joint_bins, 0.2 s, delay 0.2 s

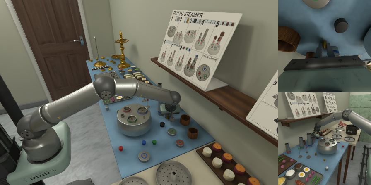R joints 15 60 14 60 15 57 -86, 746 -10 864, 15 39 -91, -94 35 0, 15. Torso joints 493. Base. Camera 320 -647 1510, 30 80 -52, 93 -37 -4

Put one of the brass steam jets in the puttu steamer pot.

130 114 129 140 129 129 130 0 128 128 128 128
